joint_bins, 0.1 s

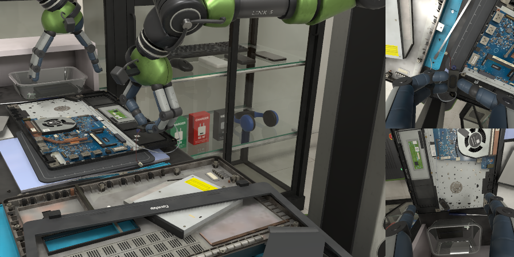R joints 4 46 30 -3 -116 -4, 629 -261 99, 0 0 -100, 100 0 0, 126, tips 0 -75 146, 12 74 147, -12 74 147. L joints -11 16 73 34 -72 112, 581 73 60, 0 5 -100, 31 -95 -5, 14, tips 0 21 129, 12 -10 130, -12 -10 130. Torso joints 686. Camera 932 788 378, -49 -79 -37, -86 51 3

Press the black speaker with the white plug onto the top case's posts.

128 128 128 128 128 128 255 128 128 128 128 128 128 128 128 128 126 128 125 130 125 120 23 128 128 128 128 128 128 128 128 128 128
